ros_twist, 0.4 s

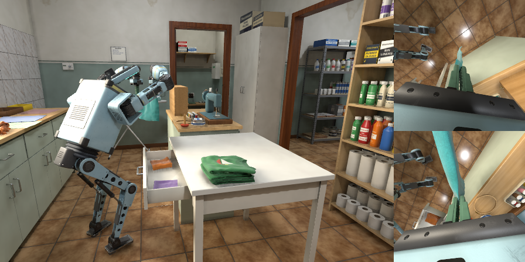R 495 -116 1125, 0 -1 -100, 100 1 0, 4. L 496 113 1127, 1 0 -100, 100 -1 1, 4. Base. Camera -923 -1450 1291, 81 53 -25, 54 -84 1

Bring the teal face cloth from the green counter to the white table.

right_twist: {linear: {x: 0.000, y: 0.000, z: 0.000}, angular: {x: 0.00, y: 0.00, z: 0.00}}
right_gripper: {position: 0.005}
left_twist: {linear: {x: 0.000, y: 0.000, z: 0.000}, angular: {x: 0.00, y: 0.00, z: 0.00}}
left_gripper: {position: 0.005}
cmd_vel: {linear: {x: -0.048, y: -0.163}, angular: {z: -0.369}}
